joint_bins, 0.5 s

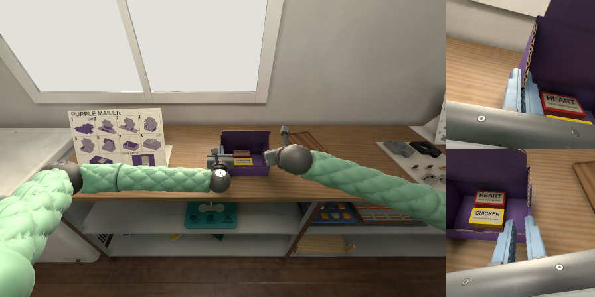R joints 48 55 -61 138 18 -82 56, 674 -198 1007, 81 4 -59, 19 -97 18, 14. L joints 64 33 -96 116 -25 -85 97, 775 8 942, 100 -2 -9, -2 -100 0, 2. Torso joints 711. Base. Head 0 40. Camera 147 -2 1479, 76 0 -65, 0 -100 0

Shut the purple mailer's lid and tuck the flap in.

162 126 131 113 222 118 67 210 128 128 128 128 128 128 128 1 128 128 128 128 128 128
